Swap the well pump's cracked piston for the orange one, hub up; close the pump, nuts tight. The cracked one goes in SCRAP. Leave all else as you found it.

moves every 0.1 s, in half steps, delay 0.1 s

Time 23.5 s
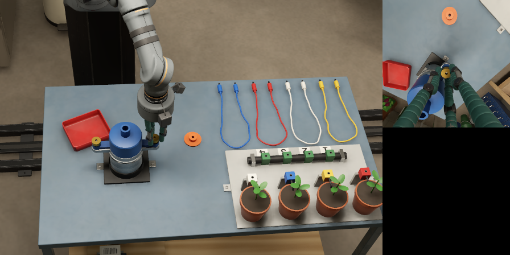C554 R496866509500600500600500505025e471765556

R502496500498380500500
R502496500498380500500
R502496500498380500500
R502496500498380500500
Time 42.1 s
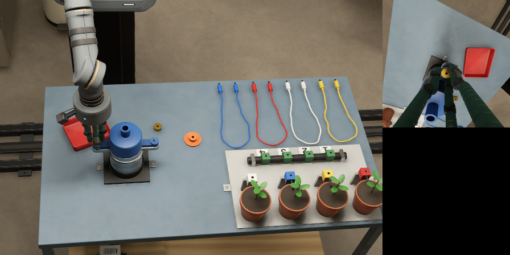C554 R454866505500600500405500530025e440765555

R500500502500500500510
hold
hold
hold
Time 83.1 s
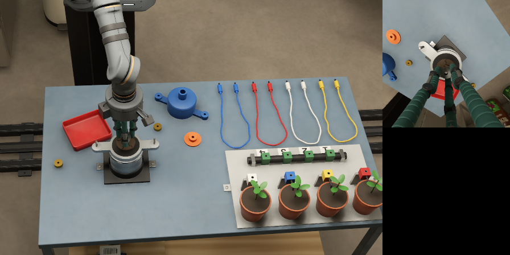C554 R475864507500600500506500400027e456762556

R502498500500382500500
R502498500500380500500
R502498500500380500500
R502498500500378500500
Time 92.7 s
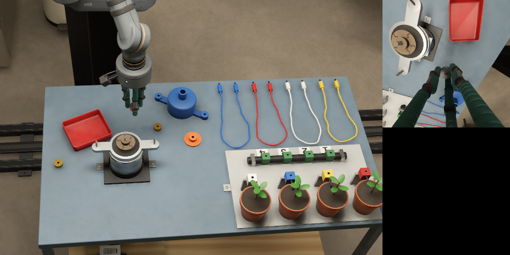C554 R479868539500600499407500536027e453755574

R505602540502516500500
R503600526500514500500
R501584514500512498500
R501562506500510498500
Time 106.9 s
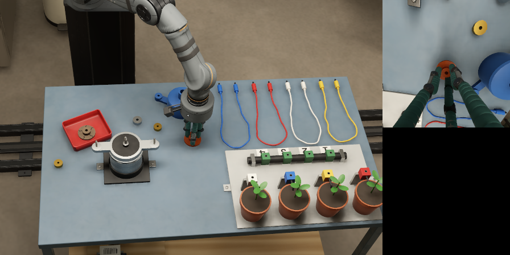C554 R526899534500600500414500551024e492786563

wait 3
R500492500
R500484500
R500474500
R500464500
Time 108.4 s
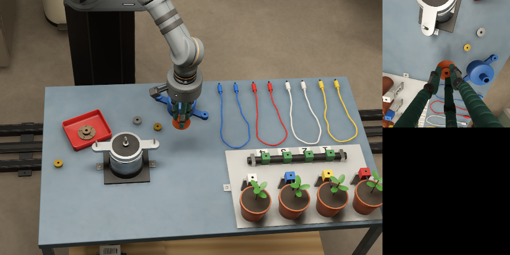C554 R513866527501600500410501544024e479766565

R416450454500492502500
R414460453500492502500
R412470451500492500500
R408478450500492500500
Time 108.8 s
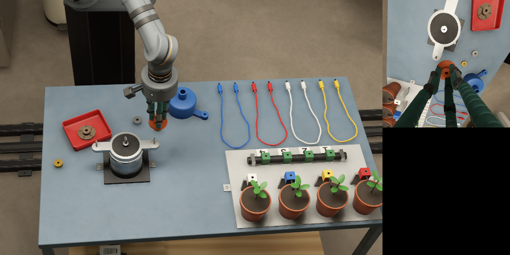C554 R495856518500600500408500538024e466760564

R414488453500492500500
R423498457500492502500
R446512471500494502500
R470518483
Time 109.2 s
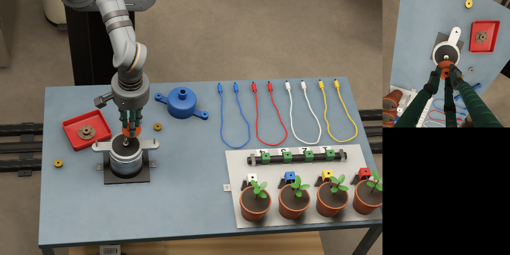C554 R479854509500600500406500533024e455760559

R489512494498498500500
hold
hold
R500500500
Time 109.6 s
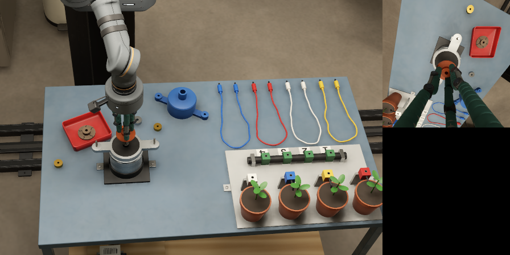C554 R475856507500600500405500531024e453761558

R500502500
R500512500
R500522500
R500524498
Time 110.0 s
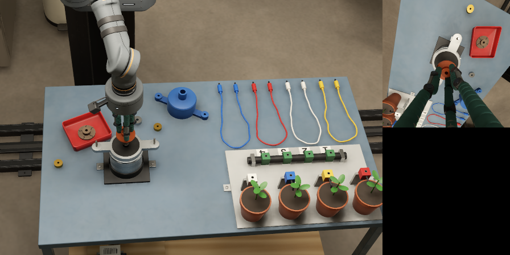C554 R475858507500600500405500531024e453762557

R500520498
R500512500
hold
hold
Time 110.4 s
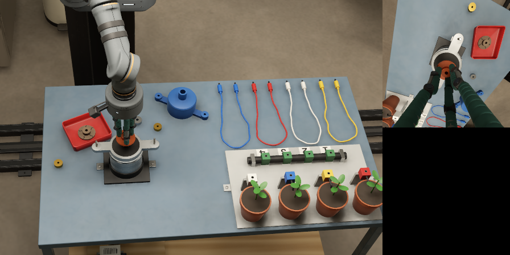C554 R475861507500600500405500531024e454763556

hold
R500510500
R500520500
R500524500e497516494
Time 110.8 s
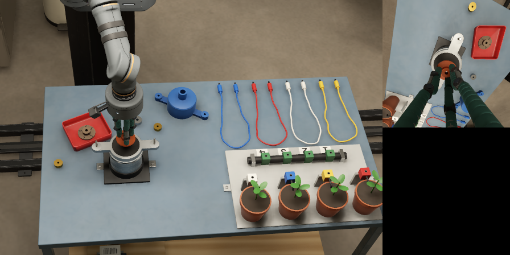C554 R475863507500600500405500531024e454764556

R500522500
R500518500
R500514500
hold
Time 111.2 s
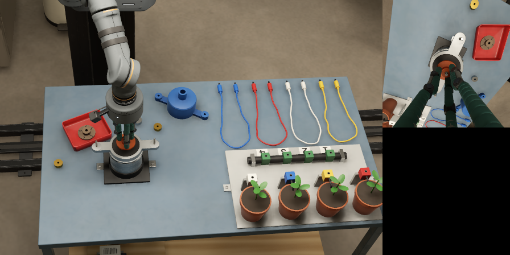C554 R475867507500600500405500531024e454766555

hold
R500502500500500500512
hold
hold
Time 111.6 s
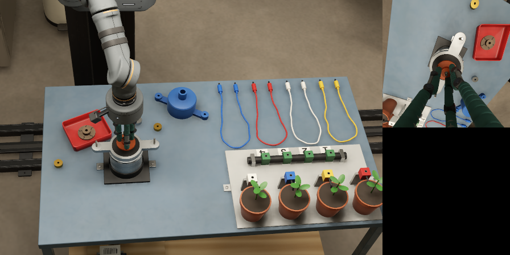C554 R475867507500600500405500532026e453767555

hold
hold
hold
R498500500
R498492500
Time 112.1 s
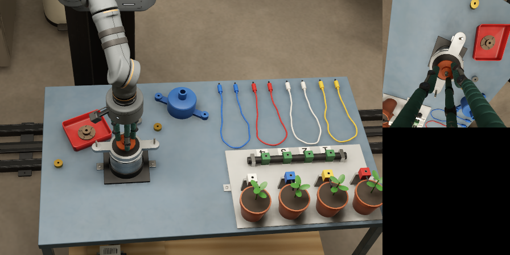C554 R475867507500600500405500531036e454767555

R500480498
R500466500
R501456504500500500509
R502460514
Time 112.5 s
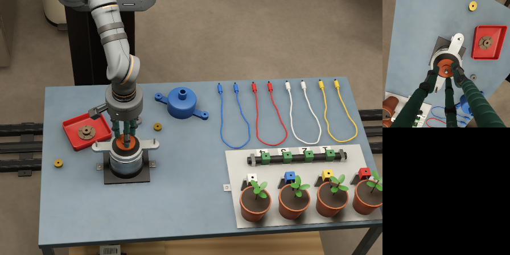C554 R475863507500600500405500531036e453765556

R505472528
R508490555500498502500
R510502579500496502500
R513514593502496500500
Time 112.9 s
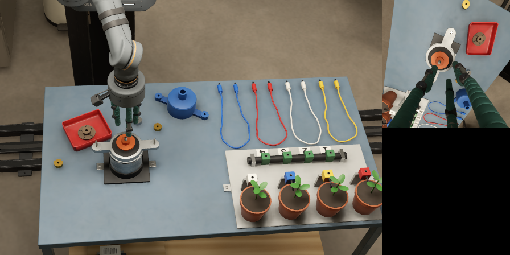C554 R476858516500600499405500530045e452759562

R513528595502496500500
R512544591502496500500
R511556585502496500500
R509566574502496500500
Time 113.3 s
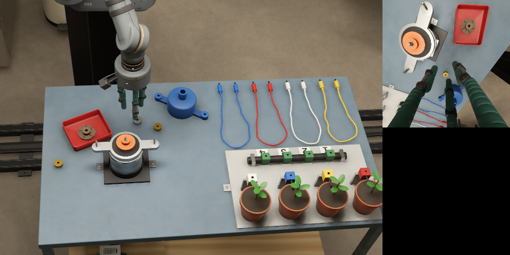C554 R479865536500600499404500527045e452753572

R507576562
R506582544502498500500
R503582530502496500500
R502562514
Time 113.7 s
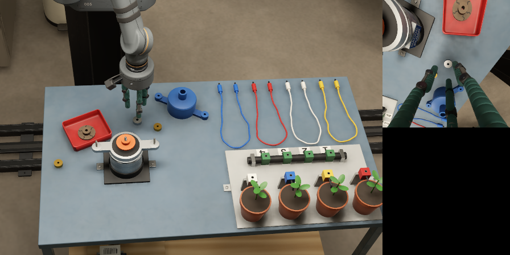C554 R480881548500600500403500525045e458758573

R501542506500498500500
R500520502
hold
hold
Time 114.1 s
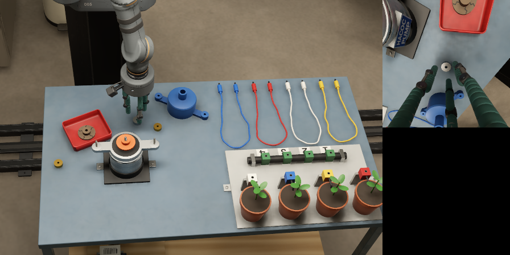C554 R481889549499600500403499524045e462764570

R500512500
R500526500e503520495
R500538500
R500540498
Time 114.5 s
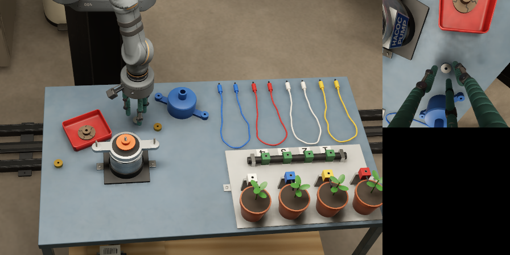C554 R481892549499600500403499524045e463766569

R500534498
R502524500
hold
R500502500
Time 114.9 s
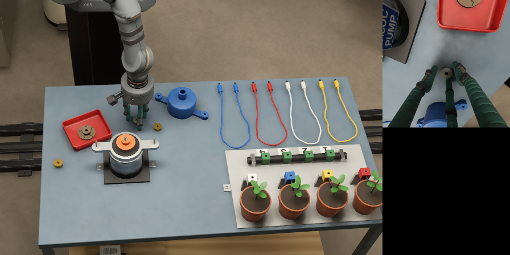C554 R481900549499600500403499524045e465772566

hold
R498500500500500498477
hold
hold
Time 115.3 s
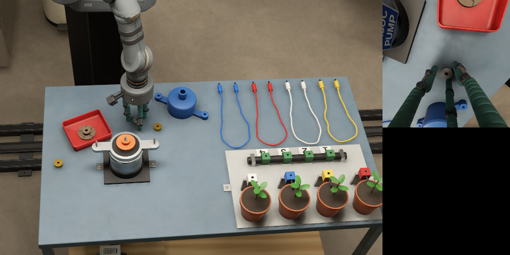C554 R481900549500600500403500524043e465772566

hold
hold
hold
hold
